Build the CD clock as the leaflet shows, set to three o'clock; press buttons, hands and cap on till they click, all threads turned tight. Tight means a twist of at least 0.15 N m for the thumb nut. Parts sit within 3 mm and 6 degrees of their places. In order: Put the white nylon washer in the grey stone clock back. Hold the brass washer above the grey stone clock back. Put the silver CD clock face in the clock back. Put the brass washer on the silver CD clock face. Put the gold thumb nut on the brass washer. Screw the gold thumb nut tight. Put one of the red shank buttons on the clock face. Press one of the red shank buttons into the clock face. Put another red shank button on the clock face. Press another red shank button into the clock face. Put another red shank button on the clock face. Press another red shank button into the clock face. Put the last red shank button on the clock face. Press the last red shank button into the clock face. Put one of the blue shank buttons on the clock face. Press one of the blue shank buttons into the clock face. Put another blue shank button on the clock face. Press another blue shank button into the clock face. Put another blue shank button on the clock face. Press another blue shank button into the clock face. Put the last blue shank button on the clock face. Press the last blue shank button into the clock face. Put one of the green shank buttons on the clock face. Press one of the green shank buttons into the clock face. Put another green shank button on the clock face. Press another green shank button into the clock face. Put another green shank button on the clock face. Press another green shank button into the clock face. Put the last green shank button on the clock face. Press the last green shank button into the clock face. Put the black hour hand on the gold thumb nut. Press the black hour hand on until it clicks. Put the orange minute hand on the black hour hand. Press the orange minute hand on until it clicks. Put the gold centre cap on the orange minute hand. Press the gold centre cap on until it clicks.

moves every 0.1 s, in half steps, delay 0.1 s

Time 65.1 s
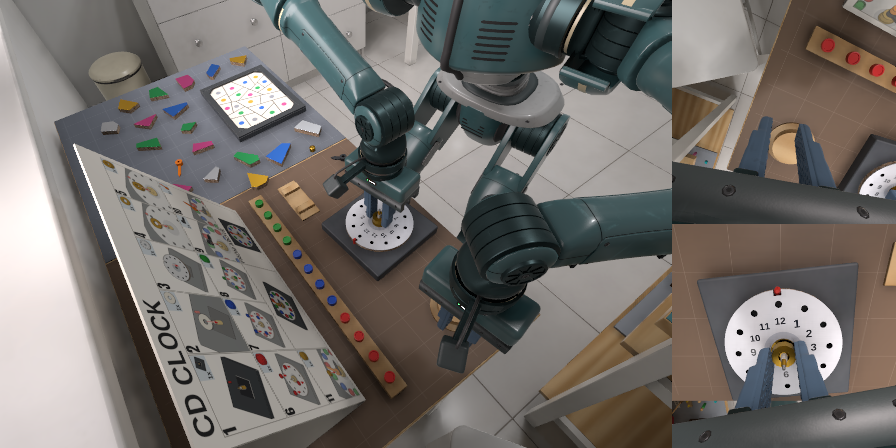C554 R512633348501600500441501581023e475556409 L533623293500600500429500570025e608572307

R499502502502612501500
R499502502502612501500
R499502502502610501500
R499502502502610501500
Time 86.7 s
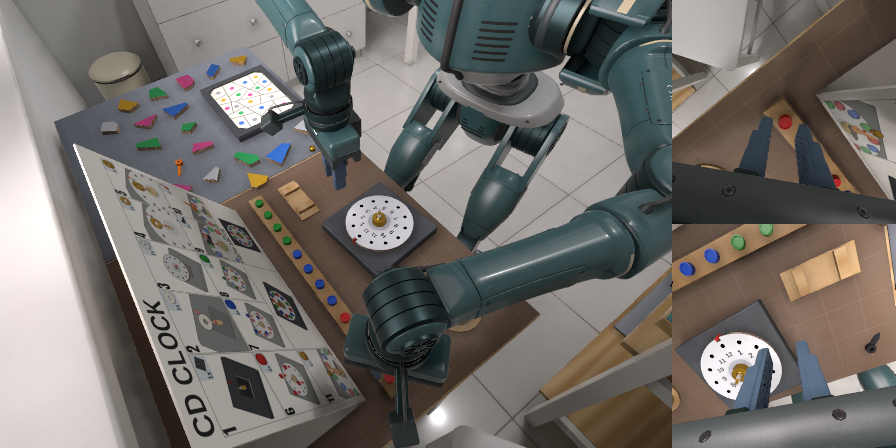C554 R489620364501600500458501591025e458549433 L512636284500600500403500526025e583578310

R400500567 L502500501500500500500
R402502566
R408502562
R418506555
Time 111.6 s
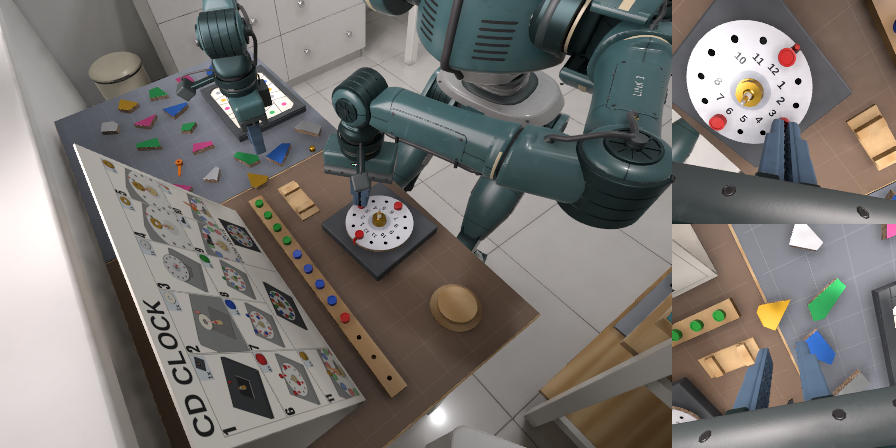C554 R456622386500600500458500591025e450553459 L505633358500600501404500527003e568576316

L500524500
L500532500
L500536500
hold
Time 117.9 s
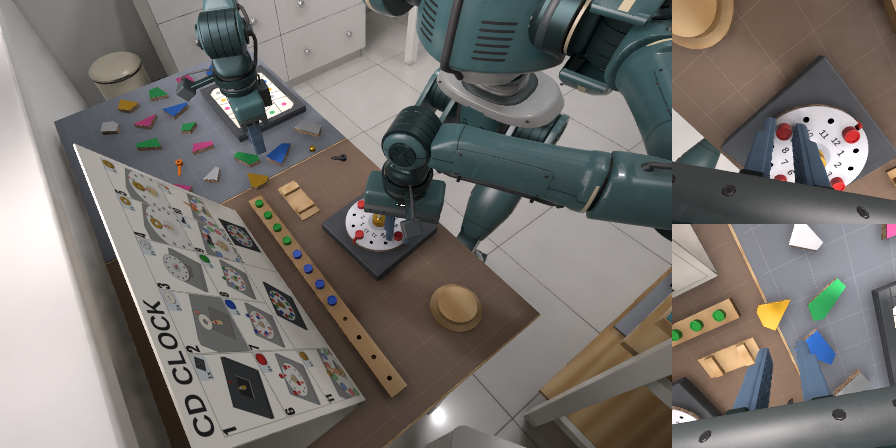C554 R456622386500600500458500591025e450553459 L520636340500600500403500526021e589576308

hold
L499494502
L499486502
L499484502
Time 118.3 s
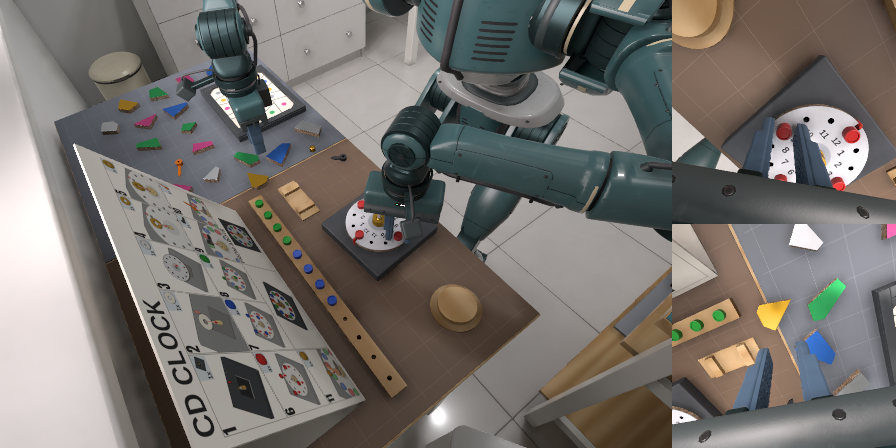C554 R456622386500600500458500591025e450553459 L520634340500600500403500526021e589576308

hold
hold
L500500500500500500486
hold
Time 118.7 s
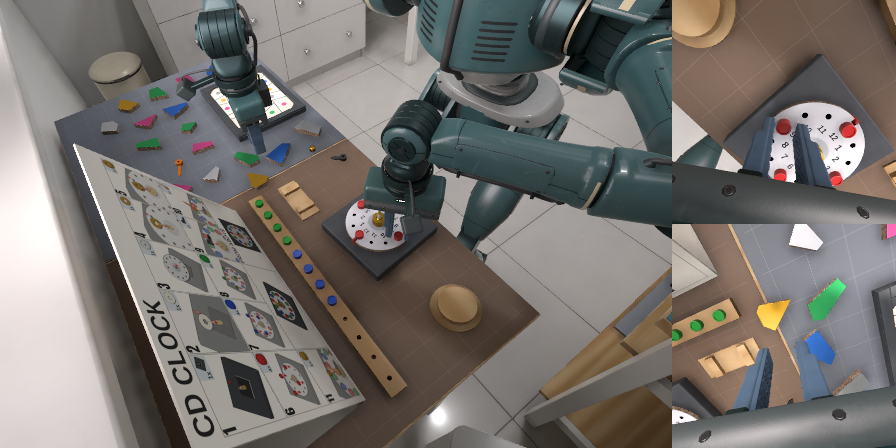C554 R456622386500600500458500591025e450553459 L520633340500600500403500526018e589575308

hold
hold
hold
L501510498
L501520498
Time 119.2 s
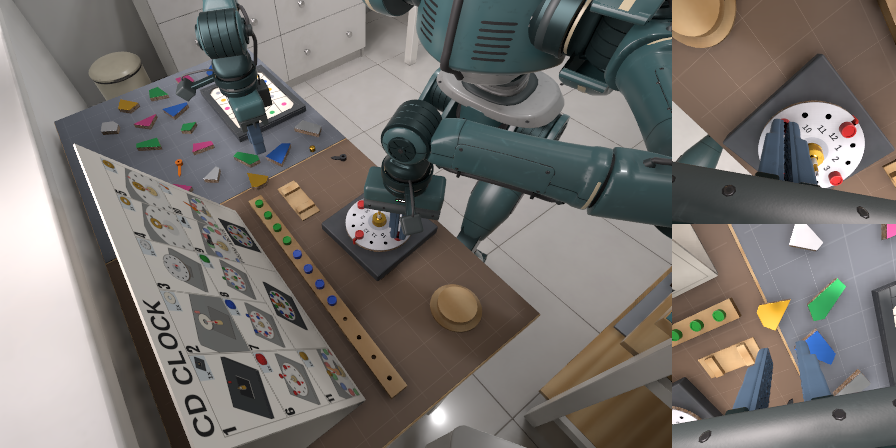C554 R456622386500600500458500591025e450553459 L520634340500600500403500526003e589575308

L500528500
L500538500
L501540498
L501538498
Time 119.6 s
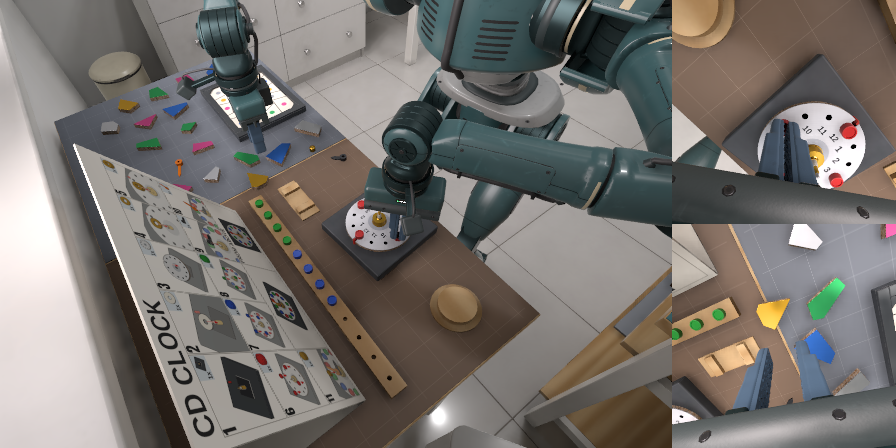C554 R456622386500600500458500591025e450553459 L520634340499600500403499526003e589576308

hold
hold
L501512498
L496490494501500498522
L471482472
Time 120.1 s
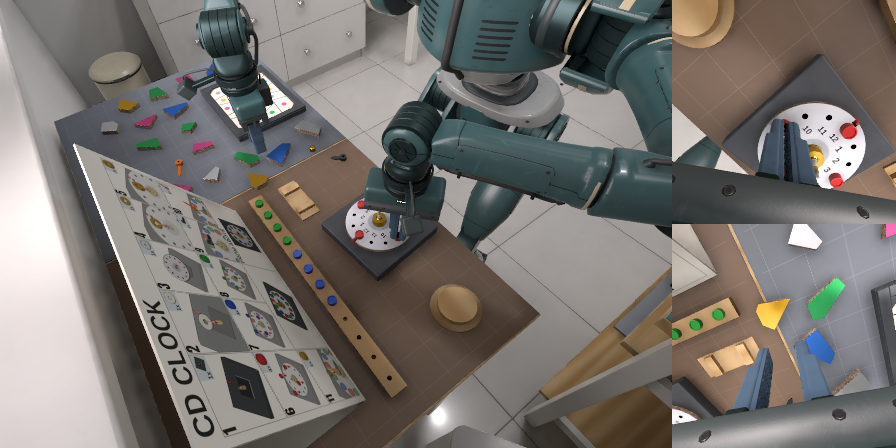C554 R456622386500600500458500591025e450553459 L520634340500600501403500526004e589576308

L441480447
L421490427
L412496418
L415500422
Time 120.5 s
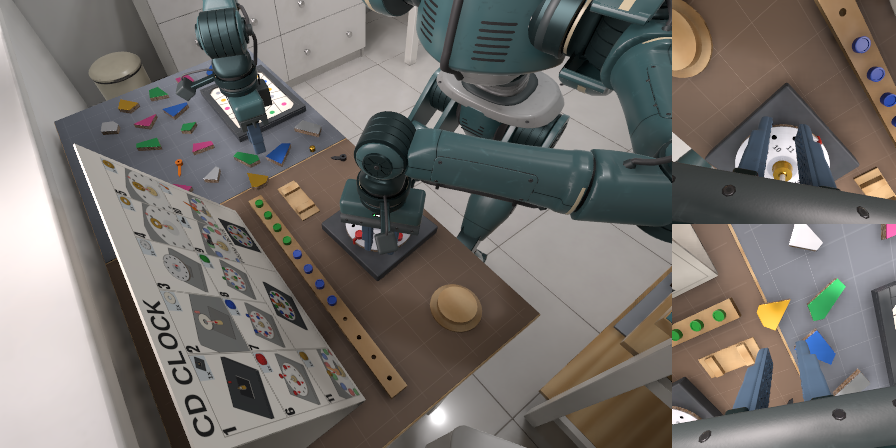C554 R456622386500600500458500591025e450553459 L507631328501600501403500526025e579575311

L426506431
L444520448
L465530466
L481524483
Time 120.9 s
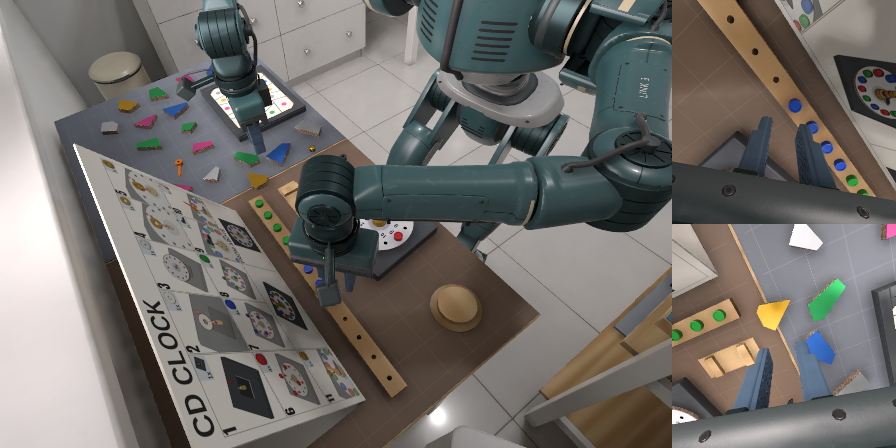C554 R456622386500600500458500591025e450553459 L493634315501600501403500526025e568577316

hold
hold
hold
L500512500
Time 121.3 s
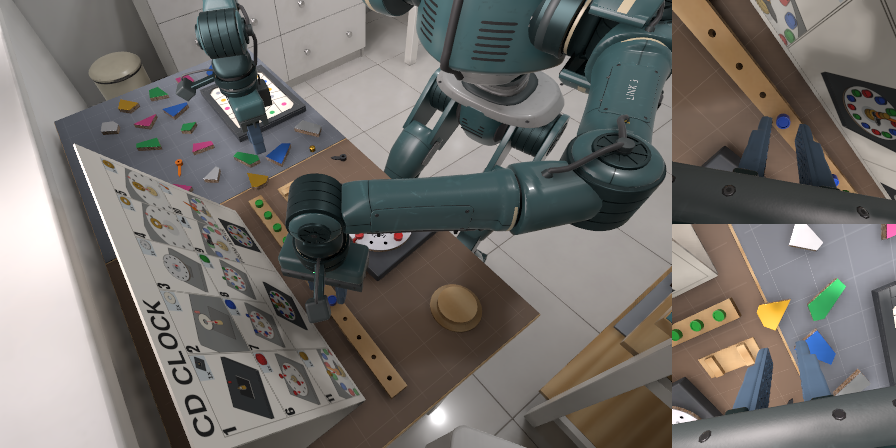C554 R456622386500600500458500591025e450553459 L491636314500600500403500526025e567578317

L500522500497500501500
L502526501
L502520501
L500512500
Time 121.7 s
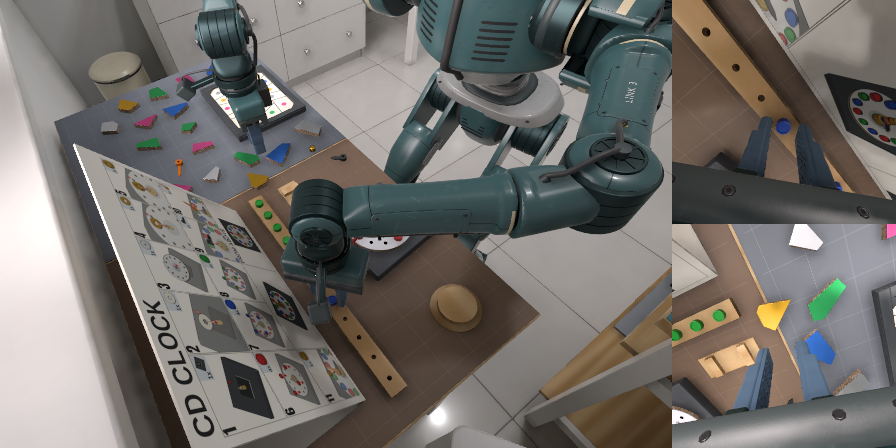C554 R456622386500600500458500591025e450553459 L492640314500600499403500526025e567580316

hold
L500500500
L500500500500500500475
hold
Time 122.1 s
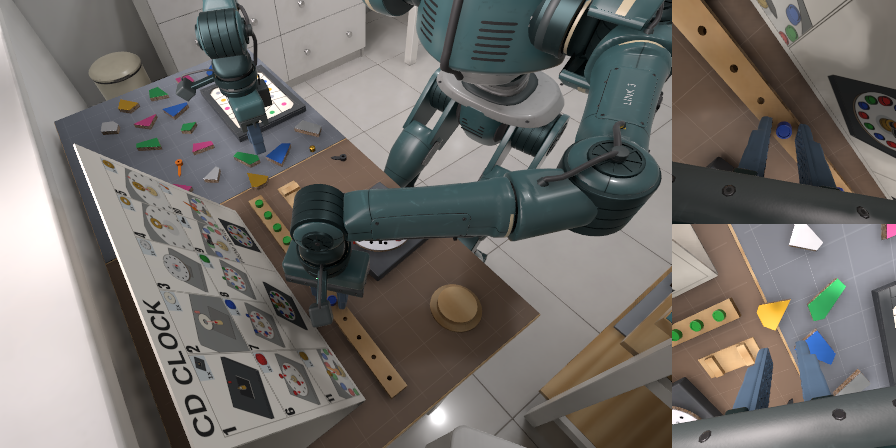C554 R456622386500600500458500591025e450553459 L492641314500600499403500526025e567580316

hold
hold
hold
hold
L500482500
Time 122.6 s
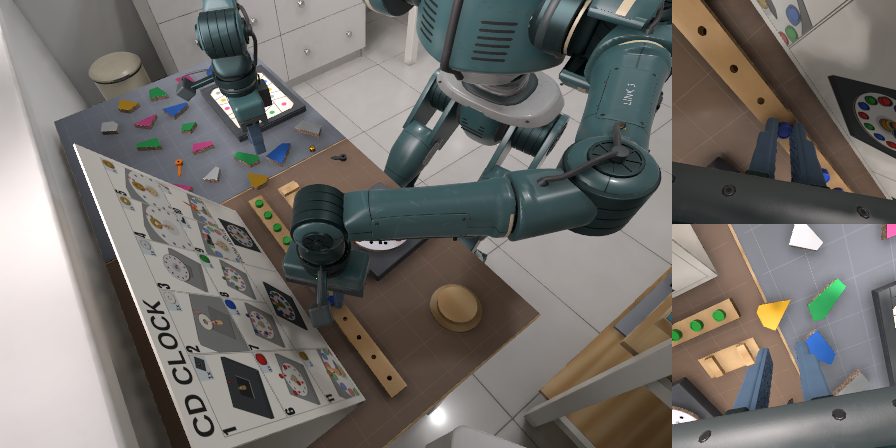C554 R456622386500600500458500591025e450553459 L492641314500600499403500526014e567580316

L501462503
L506446520500492500500
L513442543500482500500
L521460575500474500500e517474492
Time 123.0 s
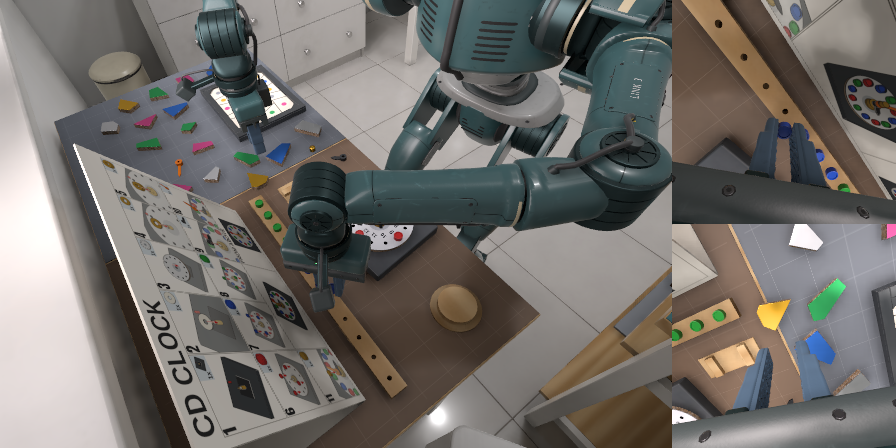C554 R456622386500600500458500591025e450553459 L493631318499600499402500520014e569575316

L528486603500470500500e511484494
L531502606500470500500e508490497
L526504593500474500500e500500500
L521506575503478499500e495504502
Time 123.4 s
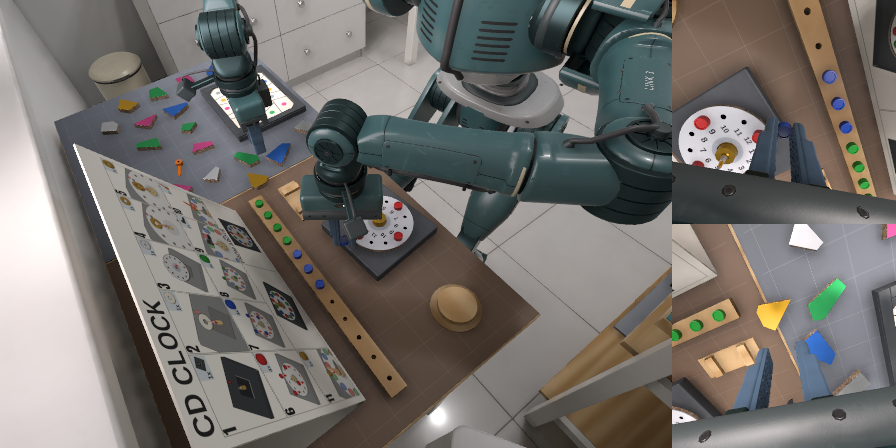C554 R456622386500600500458500591025e450553459 L499629339500600498400500499014e571573315

L517506560502484501500
L509510533500492500500
L503504512
hold
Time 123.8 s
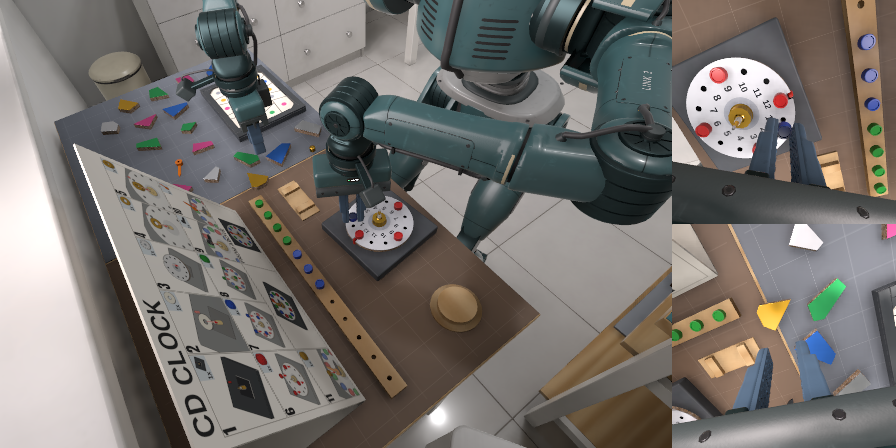C554 R456622386500600500458500591025e450553459 L501630347500600498400500492014e570573315

hold
L499506497503500499500
L499514497
L501518498
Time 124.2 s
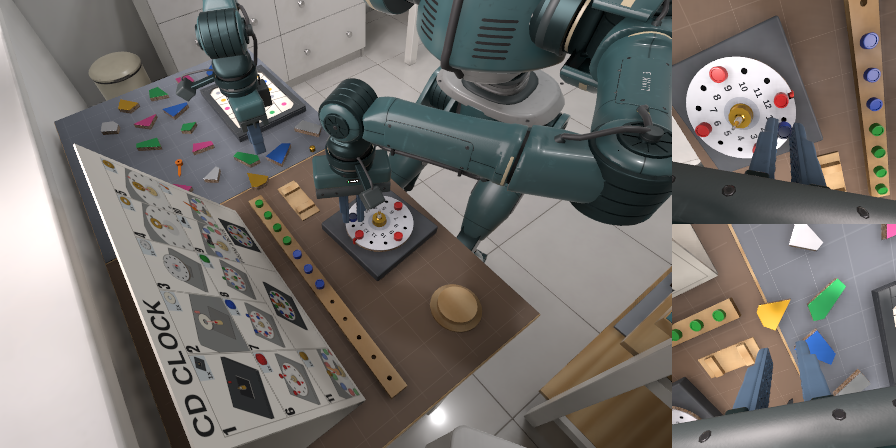C554 R456622386500600500458500591025e450553459 L501631347500600500400500492014e570574315

L500518500
L500518500
L500518500
hold
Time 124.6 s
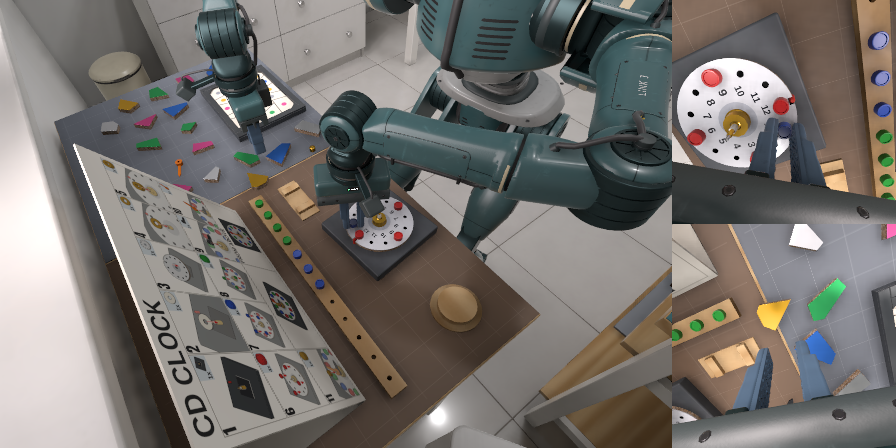C554 R456622386500600500458500591025e450552459 L501635347500600500400500492014e570576315

hold
L500502500
hold
L500502500500500500510
L500502500500500500507
hold
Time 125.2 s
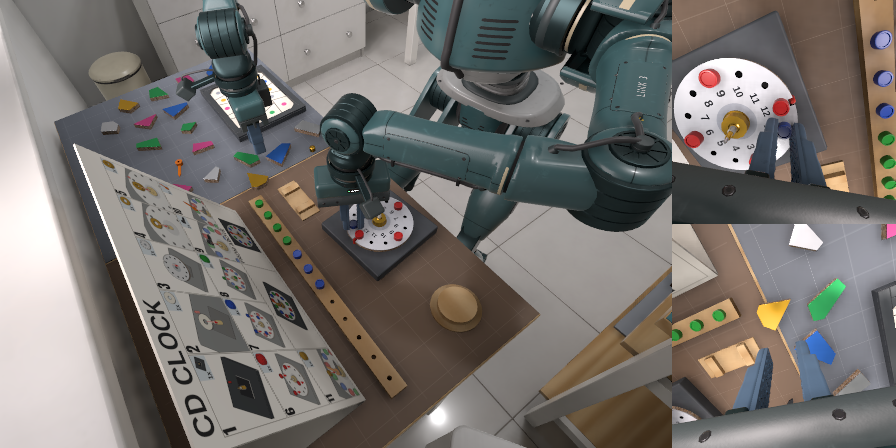C554 R456622386500600500458500591025e450553459 L501636347500600499400500492021e570576315

hold
L500498500
L500490500
L500482500502500501500
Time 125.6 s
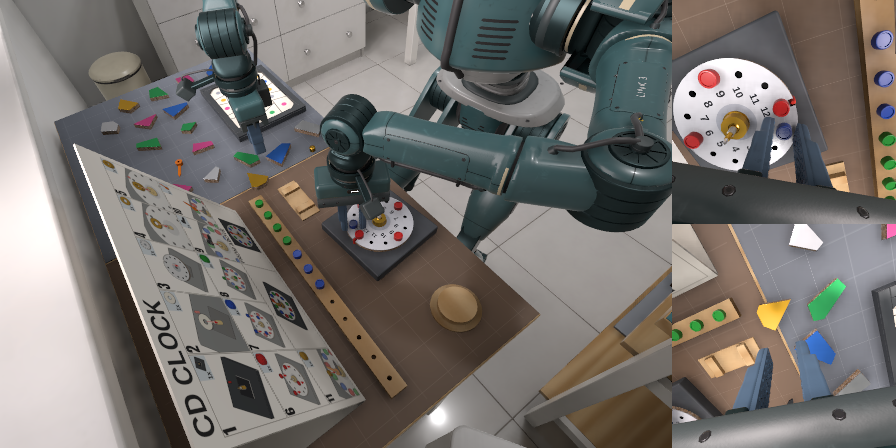C554 R456622386500600500458500591025e450553459 L501635347500600500400500492021e570576315

hold
L500496500
hold
L500500500500500500486
hold
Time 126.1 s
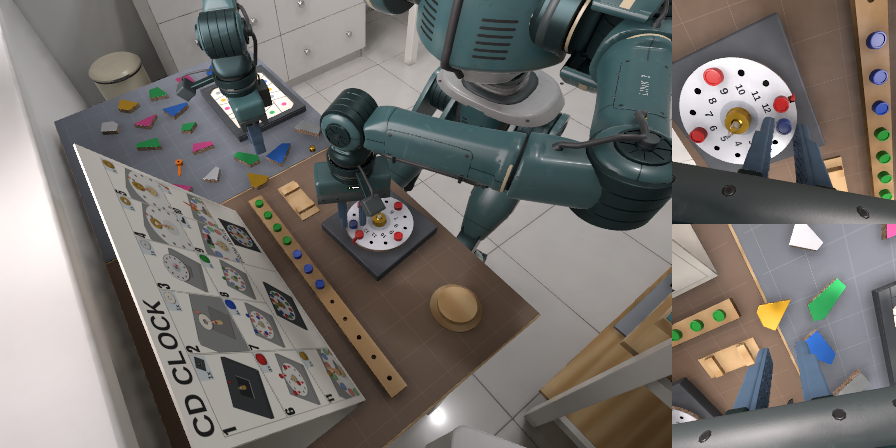C554 R456622386500600500458500591025e450553459 L501633347500600500400500492021e570575315

hold
hold
hold
hold
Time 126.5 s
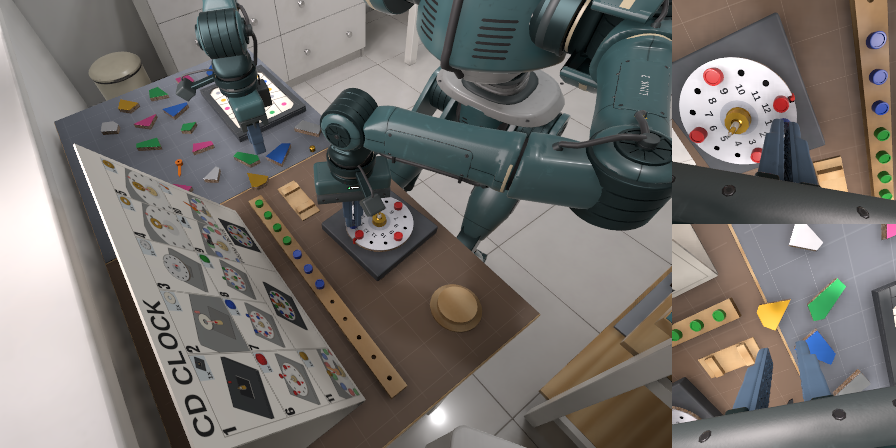C554 R456622386500600500458500591025e450553459 L501633347500600500400500492004e570575315

L500506500
L500516500
L500524500
L500532500
L500538500
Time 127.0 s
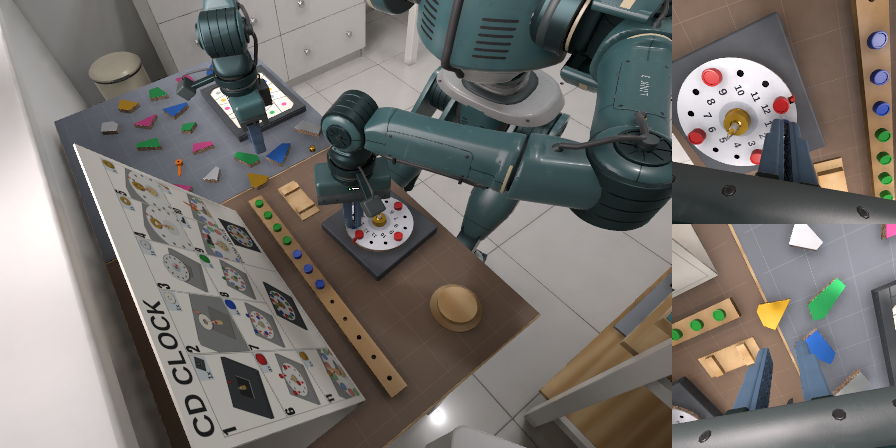C554 R456622386500600500458500591025e450552459 L501634347499600500400499492004e570576315

hold
hold
L500512500
L498490495501500498522
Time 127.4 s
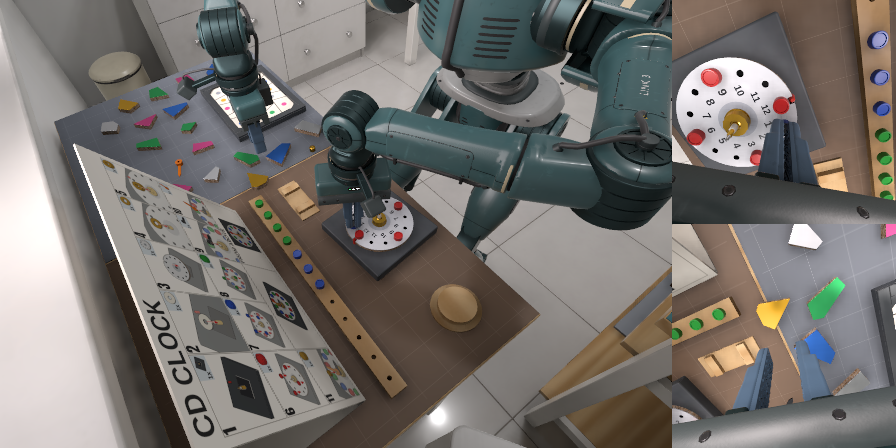C554 R456622386500600500458500591025e450553459 L501634347499600500400499492004e570576315

L485480471501508498500
L468478444500516500500
L459490426500526500500
L453498420500530500500
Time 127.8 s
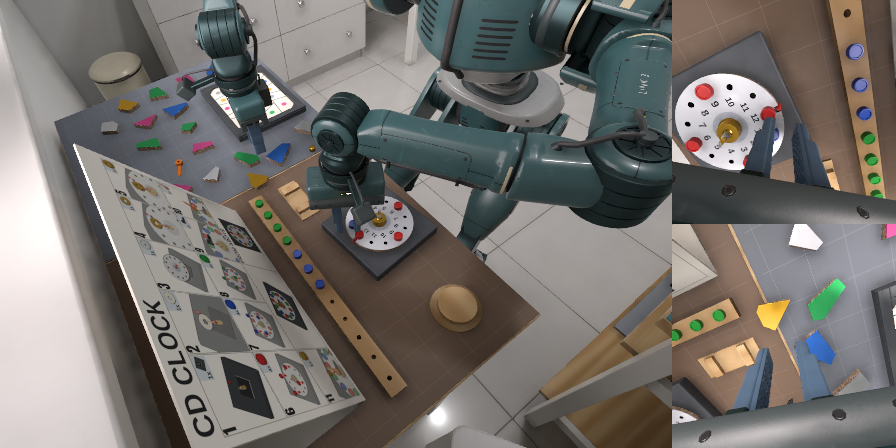C554 R456622386500600500458500591025e450553459 L497631339500600501400500500026e568574316

L458502424500530500500
L462508434499528502500
L472520450499522502500
L483530470497516501500
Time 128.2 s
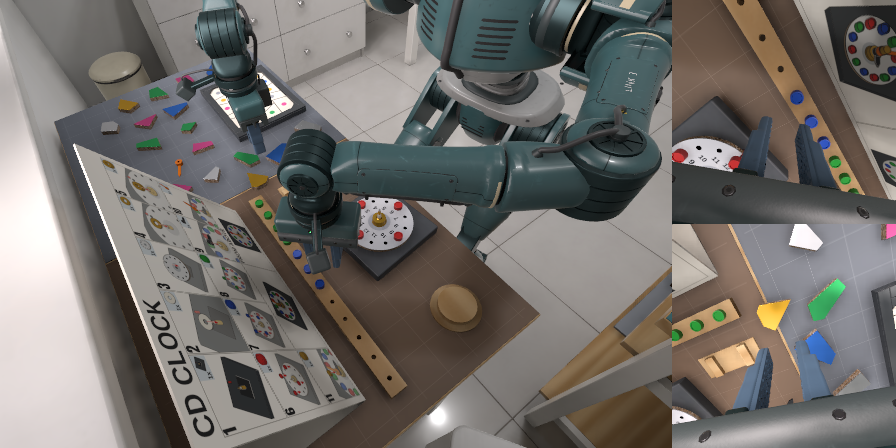C554 R456622386500600500458500591025e450552459 L488632324500600501402500521026e563576319

L491522485
L498508495500502500500
hold
L500500500
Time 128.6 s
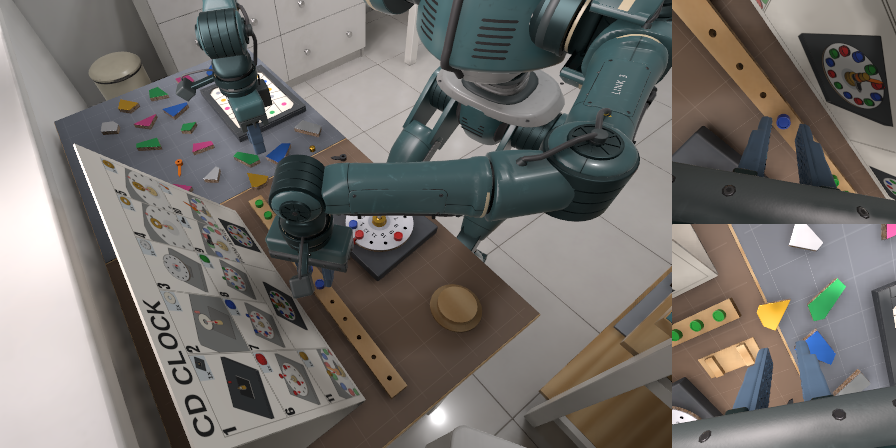C554 R456622386500600500458500591025e450552459 L486636321500600501403500526026e562577320

L500502500
L500510500
L500520500497502501500
L500524500
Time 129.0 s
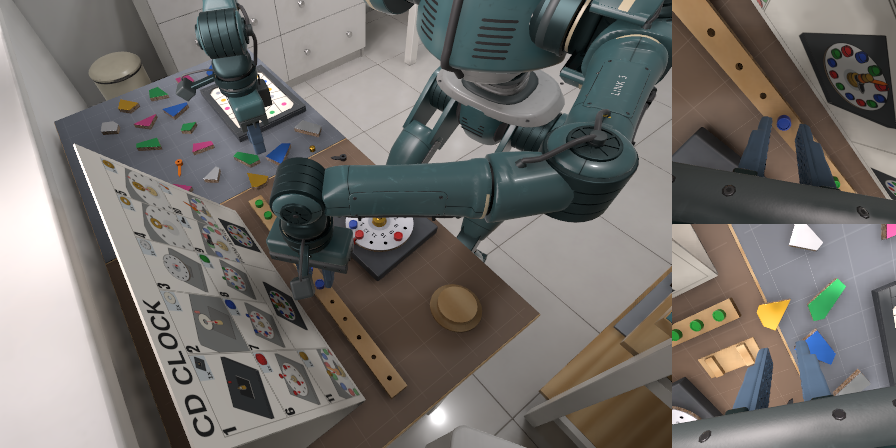C554 R456622386500600500458500591025e450553459 L486638321500600500404500526026e562578320

L500520500
L499512502
L499504502
hold
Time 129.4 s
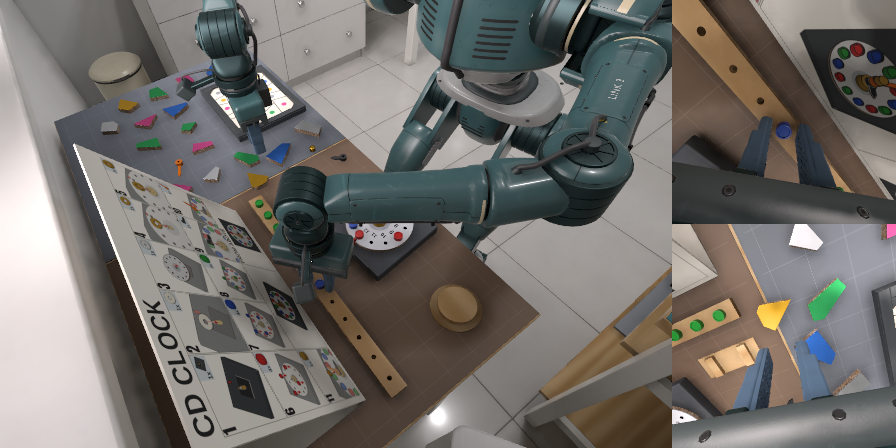C554 R456622386500600500458500591025e450553459 L486641321500600500404500527026e562579320

L500500500500500500475
hold
hold
hold
hold
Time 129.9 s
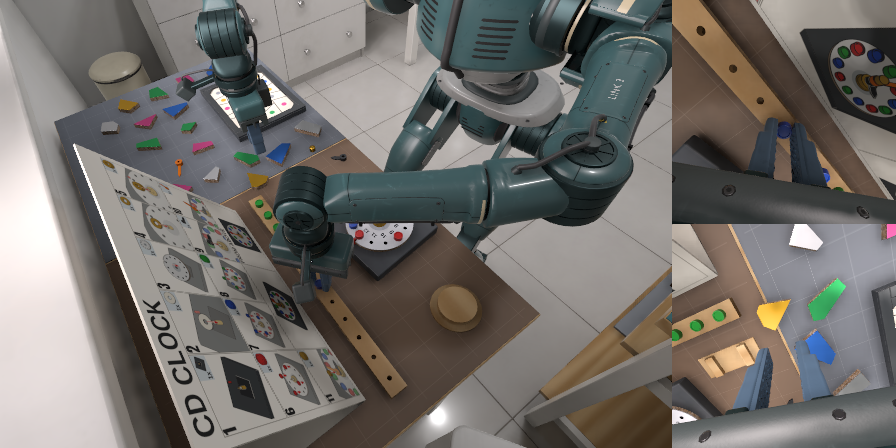C554 R456622386500600500458500591025e450553459 L486641321500600499404500527014e562579320

hold
L500478500
L504456502500498500500
L517434512500494500500
L534428526500488500500
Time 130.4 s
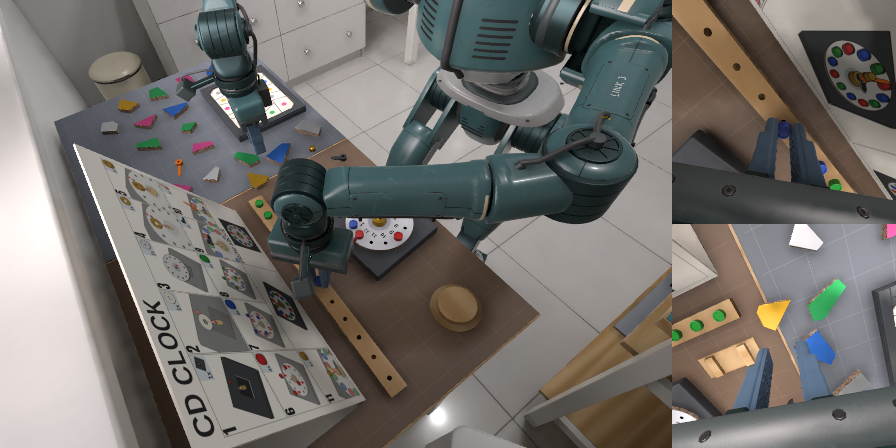C554 R456622386500600500458500591025e450553459 L487635322500600499403500526014e564575318

L561446550500482500500
L588474573500476500500
L602494581501474498500e570490470
L600500580503476499500e563490478
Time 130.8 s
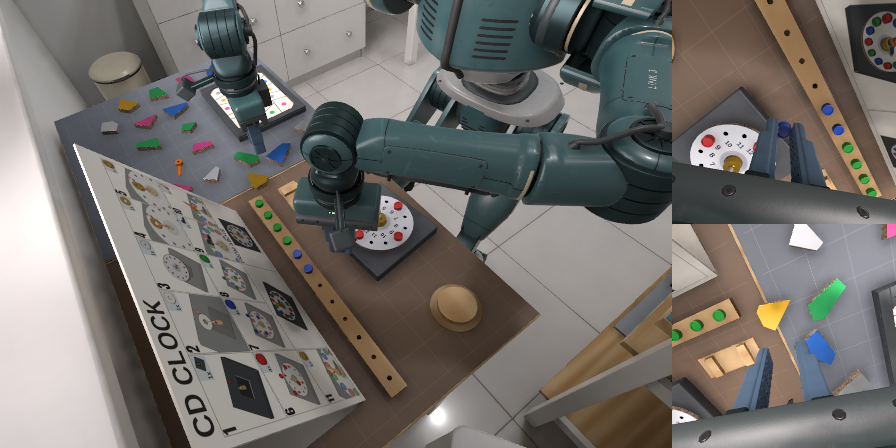C554 R456622386500600500458500591025e450553459 L502625334499600498401499511014e577571312

L592504574503478499500
L580508565501480498500
L561522550501484498500
L540532533503488499500
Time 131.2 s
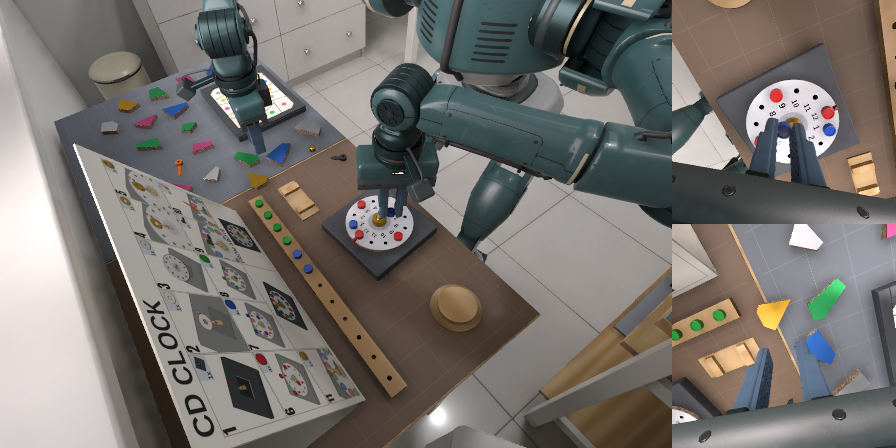C554 R456622386500600500458500591025e450553459 L521626348499600498400499496014e586571309

L520524518
L506510505500498500500
hold
hold
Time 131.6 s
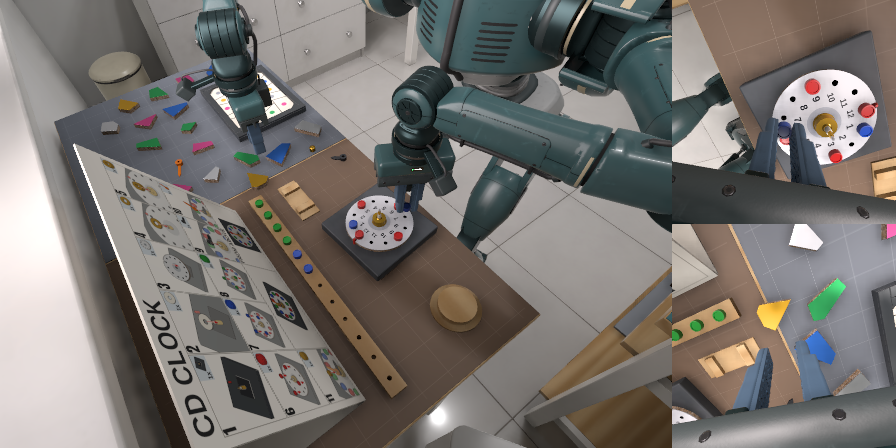C554 R456622386500600500458500591025e450553459 L525630351500600499400500492014e587573309

L500506500
L500514500
L500518500501500498500
L500518500
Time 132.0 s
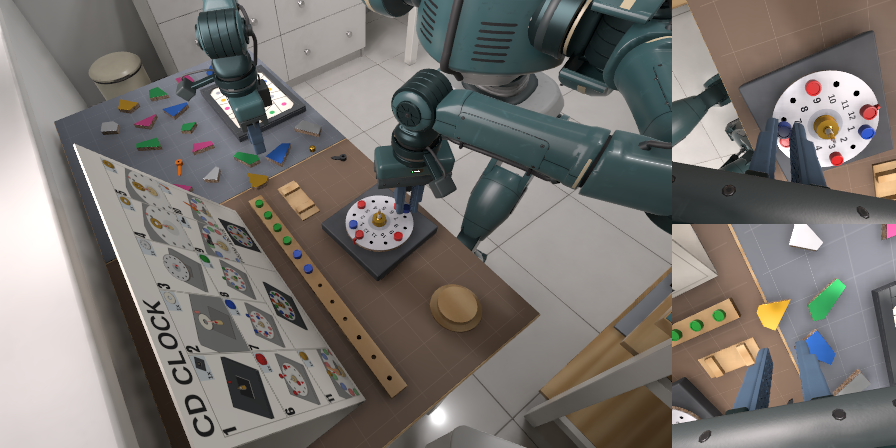C554 R456622386500600500458500591025e450553459 L525632351500600499400500492014e587574309

L500518500
L500516500
L500510500
L500504500
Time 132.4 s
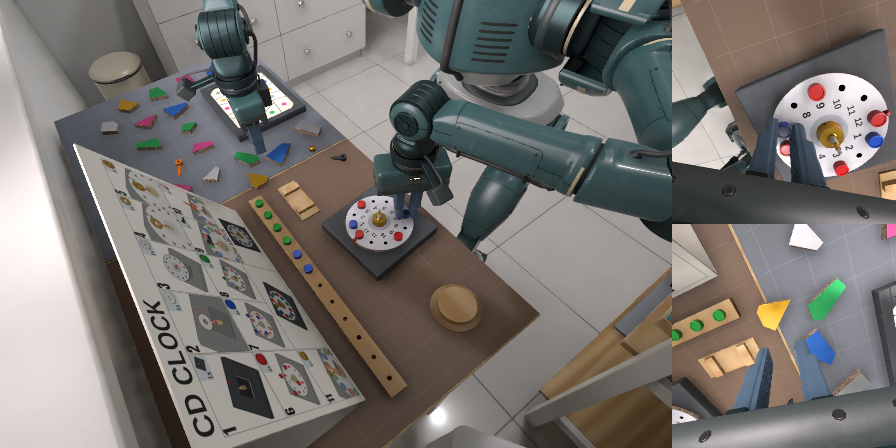C554 R456622386500600500458500591025e450553459 L525635351501600499400501492014e587576309

hold
hold
L500502500500500500510
L500502500500500500507
hold
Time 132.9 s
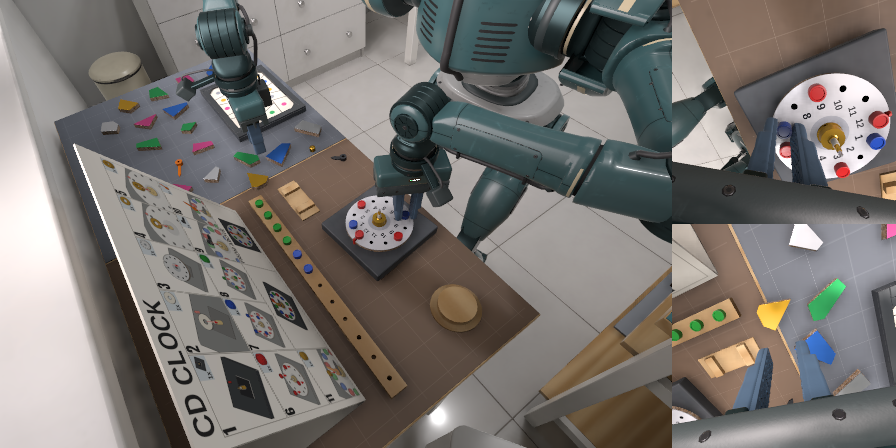C554 R456622386500600500458500591025e450553459 L525636351501600499400500492024e587576309

hold
L500494500
L500486500502500501500
L500484500
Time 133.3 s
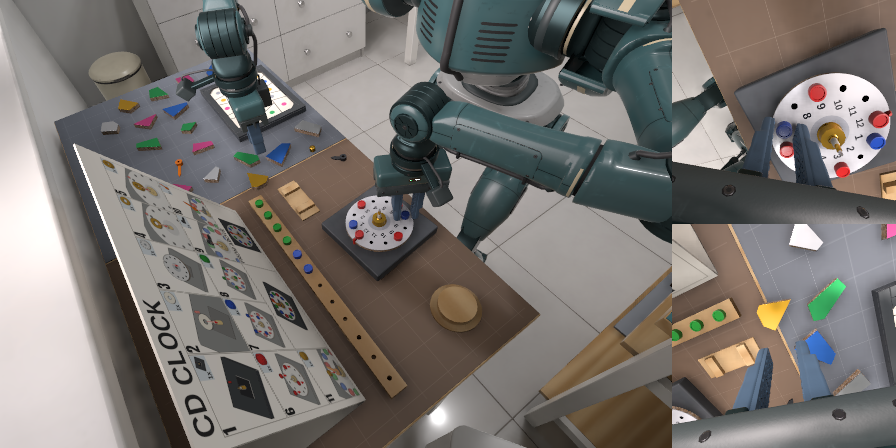C554 R456622386500600500458500591025e450553459 L525634351500600500400500492021e587575309

hold
L500498500
L500500500500500500486
hold
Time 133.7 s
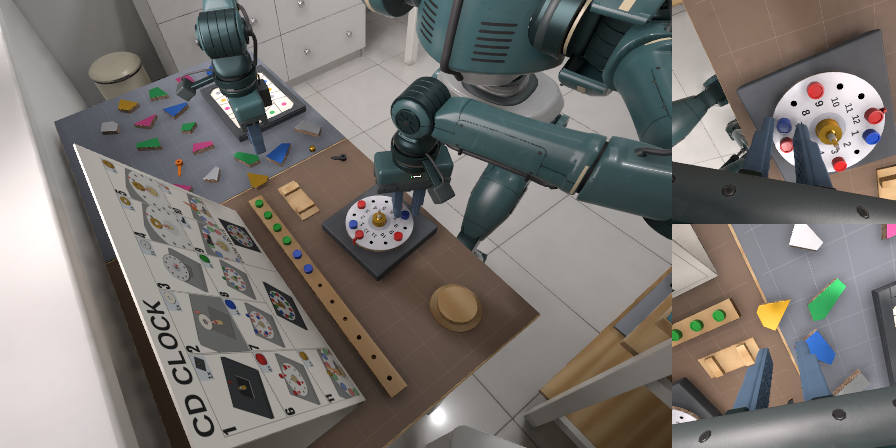C554 R456622386500600500458500591025e450553459 L525633351500600500400500492015e587575309

hold
hold
L500502500
L500510500
